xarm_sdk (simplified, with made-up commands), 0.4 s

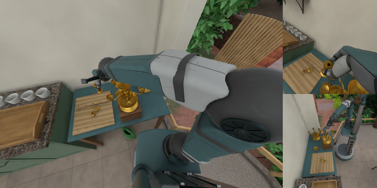R 334 443 477, -15 32 -93, 86 51 3, 9, tips 15 30 124, 15 61 125, 7 45 63. Base. Head 3 56. Camera 11 177 895, 56 3 -83, 5 -100 0
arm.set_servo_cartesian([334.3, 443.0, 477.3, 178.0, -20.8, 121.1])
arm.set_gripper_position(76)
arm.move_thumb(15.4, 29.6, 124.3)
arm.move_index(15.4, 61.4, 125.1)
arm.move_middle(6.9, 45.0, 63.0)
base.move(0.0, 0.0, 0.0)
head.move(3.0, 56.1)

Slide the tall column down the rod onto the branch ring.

arm.set_servo_cartesian([437.9, 394.2, 509.6, 178.4, -20.6, 109.3])
arm.set_gripper_position(0)
arm.move_thumb(17.3, 46.0, 119.7)
arm.move_index(18.1, 44.5, 119.2)
arm.move_middle(6.9, 45.1, 62.9)
